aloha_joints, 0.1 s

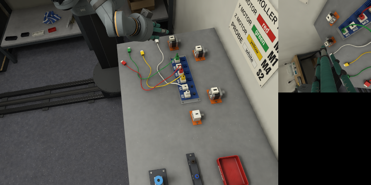R joints 29 -64 46 86 32 79 -112, 406 336 153, -48 57 -66, 87 21 -45, 45. Torso joints 776. Camera 1068 222 774, -51 -3 -86, 13 99 -11
[0.504, -1.110, 0.794, 1.509, 0.550, 1.379, -1.949, 0.35, 0.776]

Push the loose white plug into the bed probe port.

[0.286, -0.897, 0.930, 1.273, 0.229, 1.702, -1.866, 0.35, 0.776]
